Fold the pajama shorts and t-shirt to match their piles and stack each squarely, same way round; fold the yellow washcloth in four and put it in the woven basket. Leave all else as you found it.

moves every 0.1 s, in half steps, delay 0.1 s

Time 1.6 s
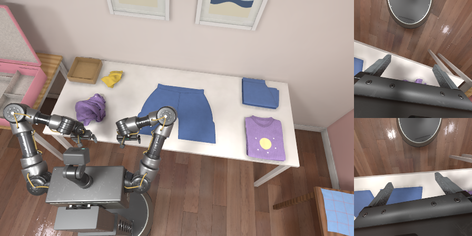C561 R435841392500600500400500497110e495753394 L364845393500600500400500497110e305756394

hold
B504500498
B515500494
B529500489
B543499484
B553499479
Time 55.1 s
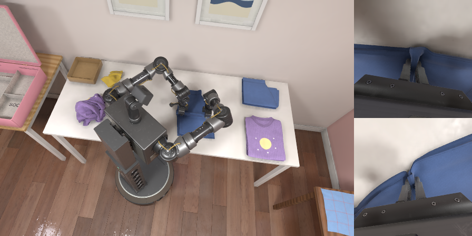C561 R570886468500600500486500401011e578789414 L521887473500600499513501599013e481789510

R502480498 L500480504
R504460498 L500460504
R502444498 L500444500500500500495
R500434498 L500434500502500500495
R500434498 L498434500502500502495
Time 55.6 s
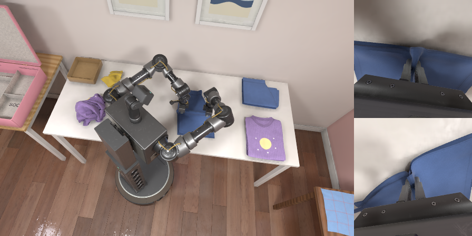C561 R571878467500600500486500401010e578785412 L522878474500600500513500599011e479784510

R500434498 L500434502
R500434500 L500434504e485448492
R498436500502500500500 L500434504500502500500
R498436500 L498434504502502500500
R498434502504502500500e490456485 L499436506504502500500
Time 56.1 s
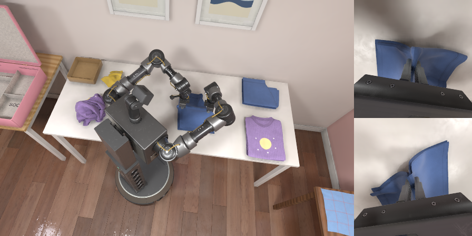C561 R570862467500600501486501401010e576775409 L522862475500600500514500599011e476772509

R500434504504504500500e488456485 L499436508506502499500e482440480
R500436504504504500500e486454484 L499434508506504499500e479432472
R498434502504502500500e480448484 L499434506e477438475
R498434502504502500500e478448484 L499434508504504500500
R498434504504502500500e482456484 L499436508504502500500
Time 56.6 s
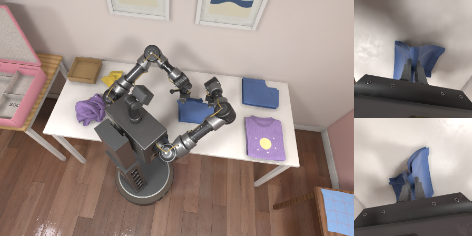C561 R570845468501600504484504401010e573763405 L522846476501600505516495599011e471758504

R498436504504504500500e484464486 L499436508506502499500
R498436504506504499500e484466486 L499436508506504499500e477452473
R494438503506506497500e484466486 L497438512506508499500e470444467
R491440505508510497500e480462484 L494440521508510499500e466448472
R481446508510514497500e476460483 L490446531510514497500e466458484
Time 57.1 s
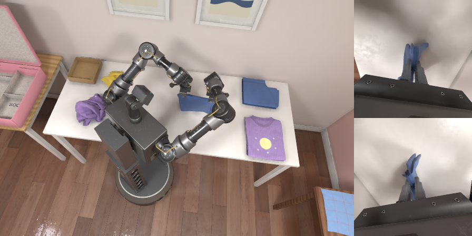C561 R570830469502600509480509402010e569754401 L522830479502600509520491597011e465746498

R477450511512518497500e478464482 L487450542512518497500e461464495
R475452511512522497500 L485452546512520497500e459466497
R475452511512522497500 L487452546512522497500
R475452509512522497500 L487452546514522496500
R475452509511520495500 L487452544514520496500
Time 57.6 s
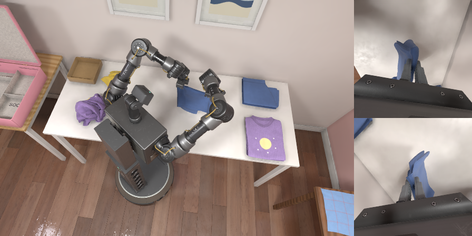C561 R564817472507598518465519408010e564746397 L519818489507598518536481592011e456737496

R479460509510518497500 L488460538512516497500
R485470506508512497500e481478494 L491470527508514497500
R492484503e485482494 L496484515
hold
R500500500500502500500
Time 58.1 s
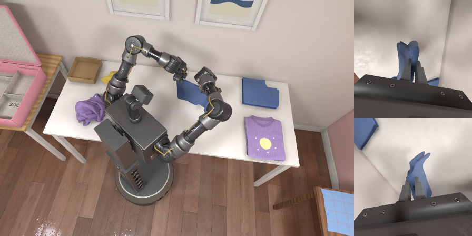C561 R560810473512597523456526414010e560740395 L517810497512597523545474585011e448732496

hold
hold
hold
R500498498
L500498500
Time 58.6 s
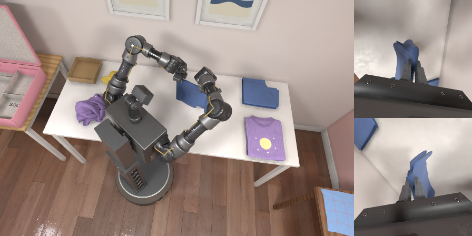C561 R560810473512597523455526415010e560740395 L517810496512597523545474585011e448732496

hold
R500498498
R500498498
hold
hold
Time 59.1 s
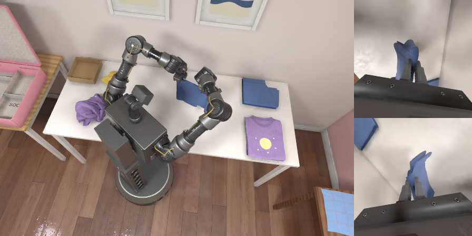C561 R560810473512597523455526415010e560740395 L517810497512597523545474585011e448732496

hold
hold
hold
hold
hold
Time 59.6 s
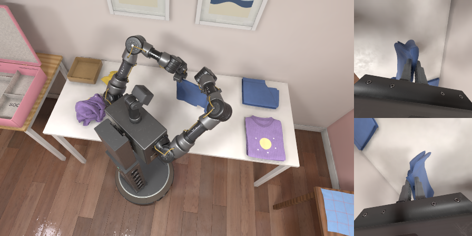C561 R560810473512597523455526415010e560740395 L517810497512597523545474585011e448732496

hold
hold
hold
hold
hold
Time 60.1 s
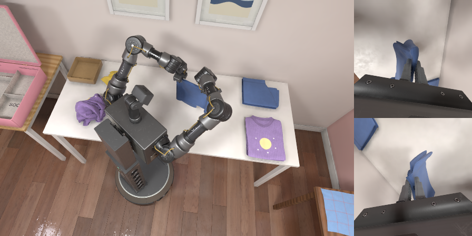C561 R560810473512597523455526415010e560740395 L517810497512597523545474585011e448732496

hold
hold
hold
hold
hold
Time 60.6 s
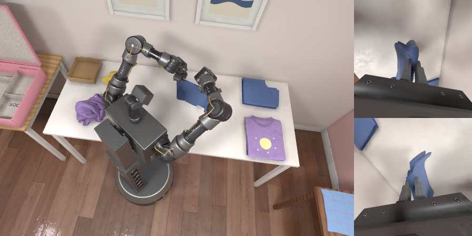C561 R560810473512597523455526415010e560740395 L517810497512597523545474585011e448732496

hold
hold
hold
hold
hold
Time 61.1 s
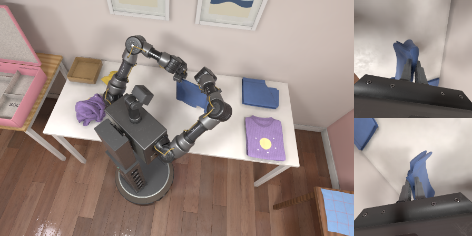C561 R560810473512597523455526415010e560740395 L517810497512597523545474585011e448732496

hold
hold
hold
hold
hold
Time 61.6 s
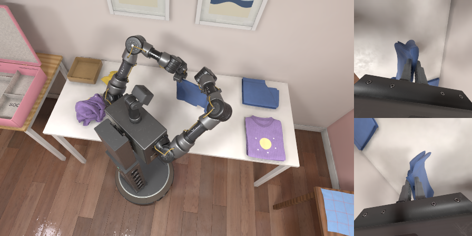C561 R560810473512597523455526415010e560740395 L517810497512597523545474585011e448732496

hold
hold
hold
hold
B499500498
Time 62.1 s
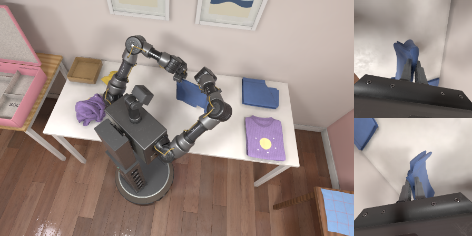C561 R560810473512597523455526415010e560740395 L517810497512597523545474585011e448732496

B496500491
B491500480
B486500469
R499496492 L499496492 B482501459
B478501450
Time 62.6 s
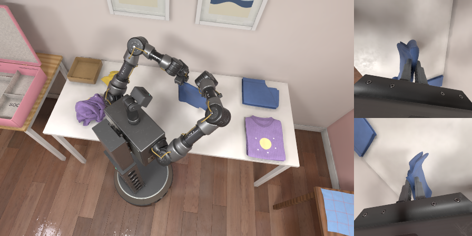C561 R562810462513597521449525418010e557740387 L520810489513597522551474582011e451732493

R501498494 B474501443
B470502435
L498498498 B468502428
B466502424
B464503422
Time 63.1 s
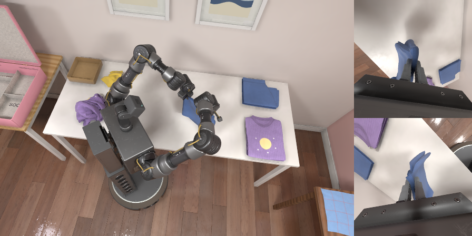C561 R563810422518597518431525432010e542740352 L528810458518597519568474568011e462732479

R498498498 B463503419
B463503419
B463503419
B464503420
B466503425
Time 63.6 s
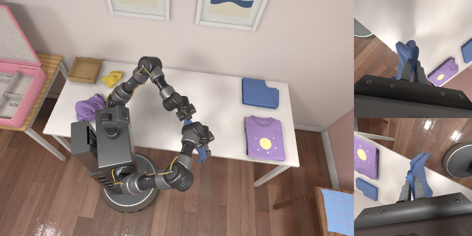C561 R549810372523597512414526455010e509740312 L527810417523597513585474545010e470732457

B467502429
B470502437
R500498504 B473502442
R500498504 B478502450
B482501460
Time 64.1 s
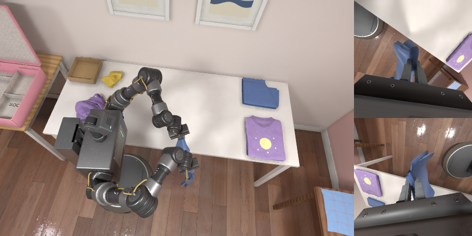C561 R528810337525597506406526477010e472740287 L517810385525596507594474523010e472732438

L502500504 B486501470
R502500504 B490501479
B495501489
R500500504 L500500504 B501501497
B507501499
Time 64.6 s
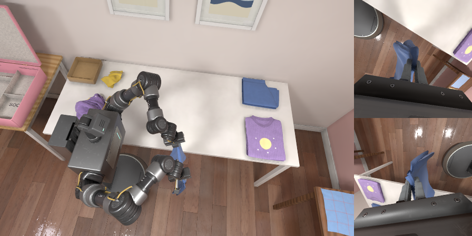C561 R519810327525597504405526485010e457740281 L512810376526596505595474515010e471732430

B513501498
R504500500 B520501497
B526500496
B531500495
B536500496
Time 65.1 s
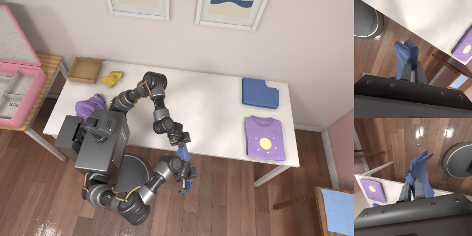C561 R530810326525597504405526485010e468740280 L523810375526596504595474515010e482732430

B542500497
B547500496
B552500497
B556500497
B561500497
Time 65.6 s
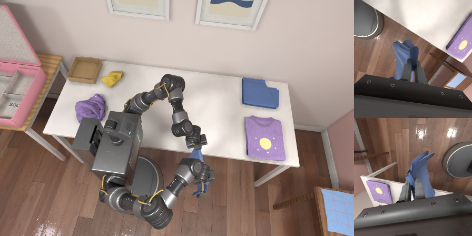C561 R553810323525597504405526485010e487740277 L545810372526596504595474515010e501732427

B564499497
B567499497
B570499498
B572500500
B574500500
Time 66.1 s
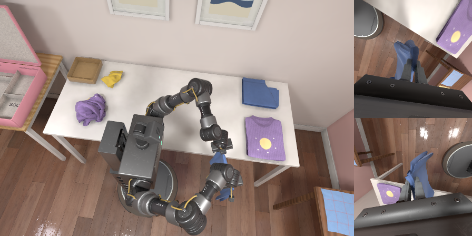C561 R587810318525597504404526485010e521740272 L580810367526596504595474515010e535732422

B574500499
B575499499
B577499500
B575500501
B574500501
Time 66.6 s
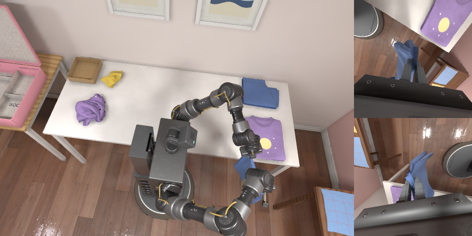C561 R631810312525597504404526486010e568740266 L624810361526597504595474515010e583732416

B573500500
B572500499
B569500500
B566500500
B562500500
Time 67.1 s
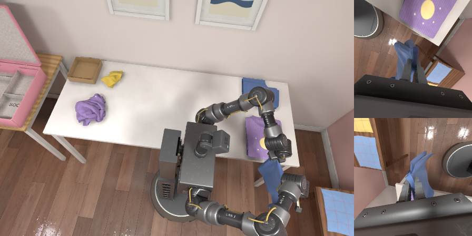C561 R665810307525597504404525486010e598740262 L658810356526597504595474515010e613732411

B559500500
B555500499
B551500500
B545500500
B540500500
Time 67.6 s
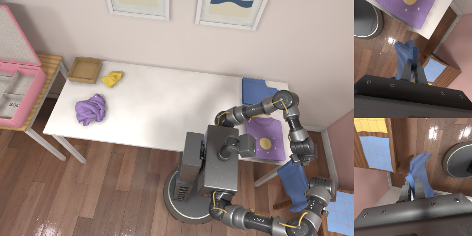C561 R696810303525597504404525486010e633740257 L689810352526597504595474515010e648732407

B534500499
B528500500
B523500500
B517500500
B510500500
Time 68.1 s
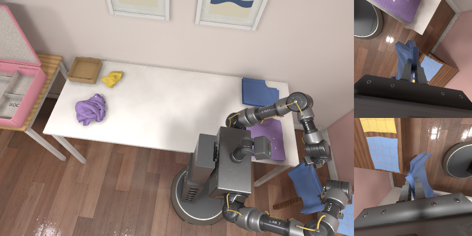C561 R709810301525597504404525486010e645740255 L702810350526597504595474514010e660732405

B504500501
L494496501 B502500505
B503500512
B506500520
B509500528
